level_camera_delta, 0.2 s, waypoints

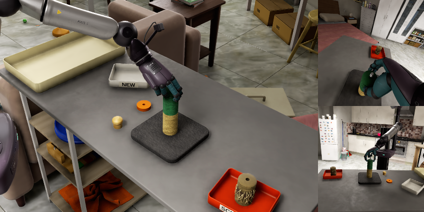R 39 699 1000, 29 93 23, 60 0 -80, 48, tips 16 15 124, 24 78 125, 6 78 125, -10 43 56, -22 42 51. Base. Camera 889, 0 60 80, 100 0 0

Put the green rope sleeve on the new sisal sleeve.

R499471501500500500518t500488500i500512500m500512500r500499502l501498502 B500500500
